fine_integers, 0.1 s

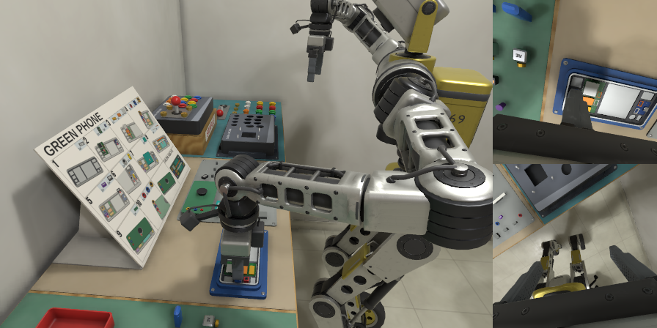R 299 -165 272, 0 0 -100, 0 -100 0, 110. L 287 493 30, 0 0 -100, 30 -95 0, 0. Base. Camera 118 894 496, 32 -82 -47, -93 -37 2
29893,-16537,27153,-31409,5,-2,11000,28705,49312,3006,-31035,-4811,-16,0,0,0,0

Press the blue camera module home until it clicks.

29894,-16536,27151,-31409,5,-1,11000,28707,49313,2406,-31039,-4809,5,0,20,3,-4
